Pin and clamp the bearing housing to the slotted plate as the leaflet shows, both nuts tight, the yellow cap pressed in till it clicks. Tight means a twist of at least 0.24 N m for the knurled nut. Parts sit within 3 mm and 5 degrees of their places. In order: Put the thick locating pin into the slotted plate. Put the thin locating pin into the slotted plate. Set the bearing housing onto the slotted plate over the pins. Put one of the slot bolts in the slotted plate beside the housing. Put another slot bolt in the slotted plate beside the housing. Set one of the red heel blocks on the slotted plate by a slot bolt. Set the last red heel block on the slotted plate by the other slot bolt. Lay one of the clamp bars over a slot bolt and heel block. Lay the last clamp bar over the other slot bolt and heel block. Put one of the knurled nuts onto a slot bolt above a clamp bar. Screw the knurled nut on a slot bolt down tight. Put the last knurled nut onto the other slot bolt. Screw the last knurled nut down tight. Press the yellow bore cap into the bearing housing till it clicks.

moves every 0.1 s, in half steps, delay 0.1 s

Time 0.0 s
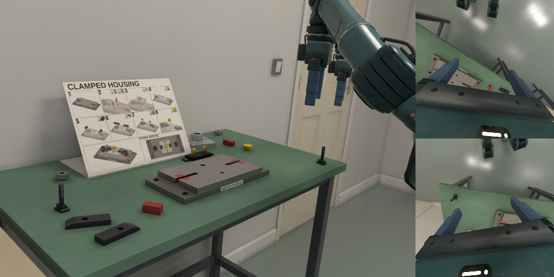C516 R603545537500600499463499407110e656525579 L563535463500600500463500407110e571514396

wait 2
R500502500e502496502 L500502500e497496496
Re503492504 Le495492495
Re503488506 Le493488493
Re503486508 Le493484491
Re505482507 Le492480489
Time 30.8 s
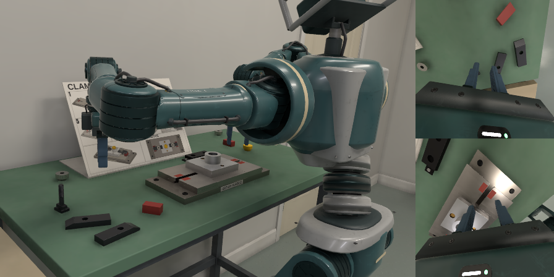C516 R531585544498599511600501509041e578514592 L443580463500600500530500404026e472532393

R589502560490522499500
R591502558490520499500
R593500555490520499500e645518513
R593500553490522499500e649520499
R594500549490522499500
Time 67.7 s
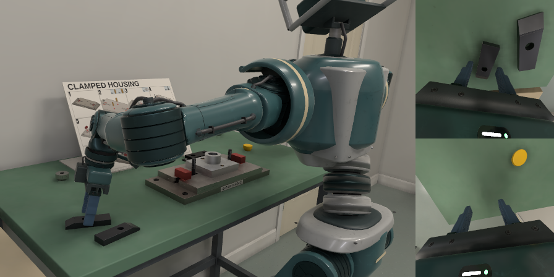C516 R581581606499600500429500570060e655530590 L439607445480598493535500406052e484538382

L500510500
hold
hold
L500500500500500500468
hold
hold
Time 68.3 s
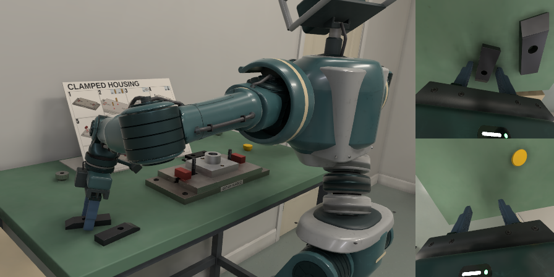C516 R581581606499600500429500570060e655530590 L439609445480598493535500406051e483537383

hold
hold
hold
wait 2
L500488500
L502472502500498500500
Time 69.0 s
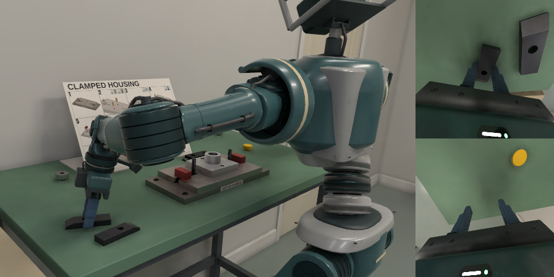C516 R581581606499600500429500570060e655530590 L439609445480598493535500406032e483537383

L507446509500486500500
L517426518500474498500
L524412529500456500500
L531408536500442500500
L538422539500434500500
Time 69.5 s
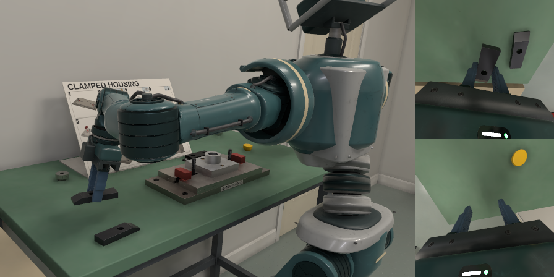C516 R581581606500600500429500570060e655530590 L443593449483598489556500417032e482537384

L540444541500430500500
L540470543498428500500
L539486545500428500500
L539496545500430500500
L541498545500428498500e470476545
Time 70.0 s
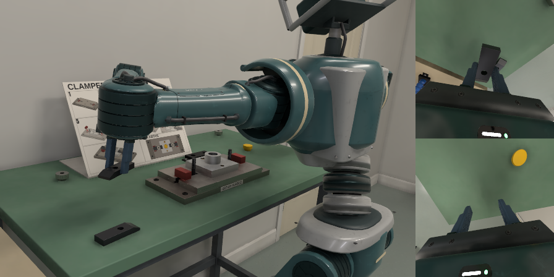C516 R581581606500600500429500570060e655530590 L453582460493598481594500467032e471532395

L543498544500428500500
L541498545500428502500
L543500544502428500500
L539498547502428500500
L539498547500428500500
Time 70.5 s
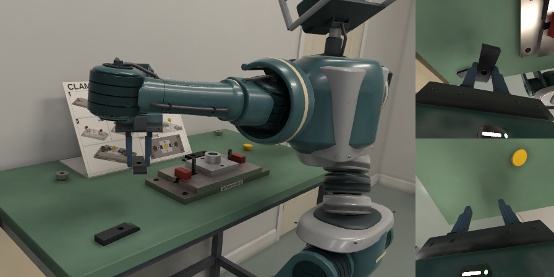C516 R581581606500600500429500570060e655530590 L465583471506598481595500531032e464527405

L539498547500430500500e486484530
L539498547500430500500
R500500500 L541496547500428500500
L541498547500428500500
L539498547500428500500
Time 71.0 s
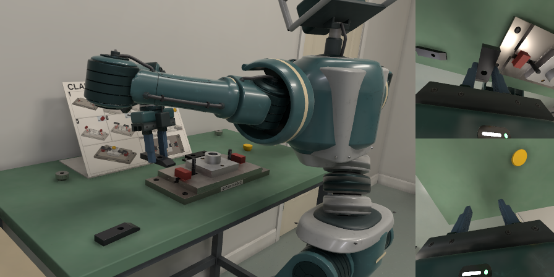C516 R581581606499600500429500570060e655531590 L475583484517598488557500582032e461524414

L537498549500428500500
L537498549502428500500e494486527
L537498549502428500500
L537498549500428500500
L535498549500428500500
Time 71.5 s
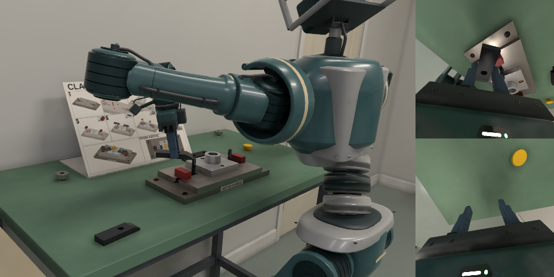C516 R581581606500600500429500570060e654530590 L485583496520598501495500600032e458522421

L535498547500428500500
L535498546500430500500
L530500542500436500500e498478543
L525506535500448500500
L518512524500462500500
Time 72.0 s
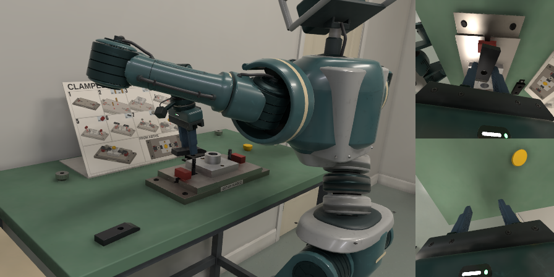C516 R581581606500600500429500570060e654530590 L494583508516598512439500579032e457518431

L510516513500478498500
L503516506
L500510500500498500500
L500502500
hold
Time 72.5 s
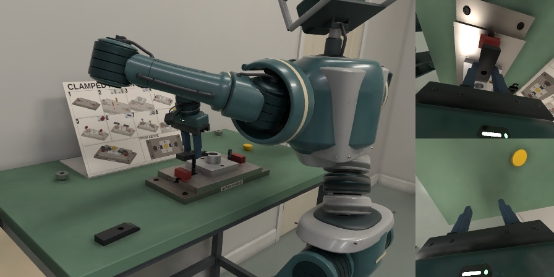C516 R581581606500600500429500570060e654531590 L496587511515598514429501570032e456518436

hold
L500500500
L500504500502500500500
L500508500
L500510500
L500514500
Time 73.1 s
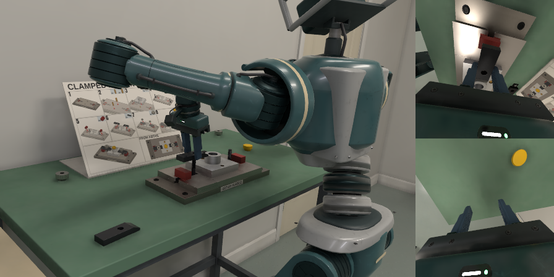C516 R581581606499600500429500570060e654531590 L496588511515598515429500570032e456518436

L500518500
L500520500
L500520500
L500518500
L500516500
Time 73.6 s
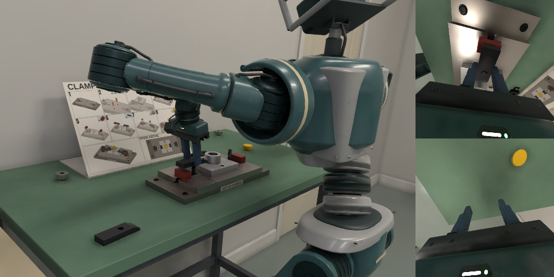C516 R581581606500600500429500570060e655531590 L496593511515598515429500570032e456521437

hold
hold
L500504500500500500515
L500504500500500500514
hold
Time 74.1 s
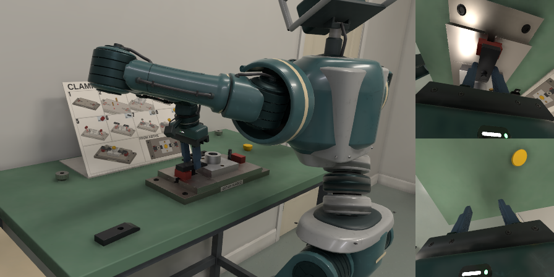C516 R581581606499600500429500570060e655531590 L496595511515598515429500570036e455522437

hold
hold
hold
L500488498
L500476498500500500506
L500464500
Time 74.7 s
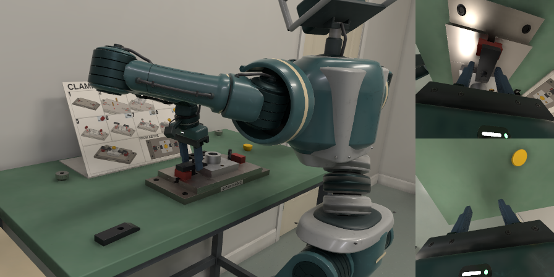C516 R581581606500600500429500570060e655531590 L496595511515598515429500570046e456522437

L500460500
L500472498500504500500
L497488492498510500500
L491498479498524502500e501498482
L485500466498538502500e504500469
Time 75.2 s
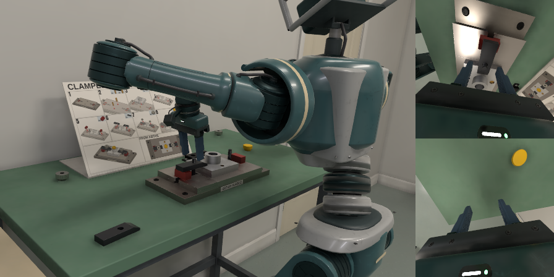C516 R581581606499600500429500570060e655531590 L496587510515598514431500572052e456519435

L481502450498554502500e506508455
L478502443499564504500e509510452
L475500439497570505500
L473500439497572505500
L471500439499572504500
